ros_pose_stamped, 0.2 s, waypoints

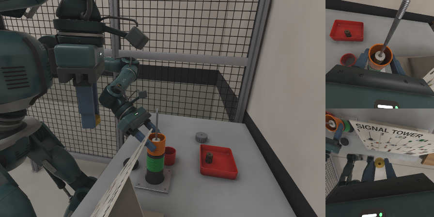R 484 -245 1084, 0 1 -100, 37 -93 -1, 27. L 559 -24 912, 80 -18 -58, -22 -98 0, 56. Base. Camera 657 -506 1217, -16 92 -36, 98 19 5
right_pose: {position: {x: 0.4837, y: -0.2451, z: 1.0841}, orientation: {x: -0.982, y: -0.187, z: 0.001, w: 0.003}}
right_gripper: {position: 0.0268}
left_pose: {position: {x: 0.5585, y: -0.0239, z: 0.9116}, orientation: {x: 0.884, y: -0.098, z: 0.455, w: 0.049}}
left_gripper: {position: 0.0561}
base: {forward: 0.0000, left: 0.0000, turn_left: 0.000}

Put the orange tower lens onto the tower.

right_pose: {position: {x: 0.4836, y: -0.2450, z: 1.0843}, orientation: {x: -0.982, y: -0.187, z: 0.001, w: 0.003}}
right_gripper: {position: 0.0000}
left_pose: {position: {x: 0.5584, y: -0.0241, z: 0.9074}, orientation: {x: 0.884, y: -0.098, z: 0.455, w: 0.049}}
left_gripper: {position: 0.0451}
base: {forward: -0.0001, left: 0.0001, turn_left: 0.000}
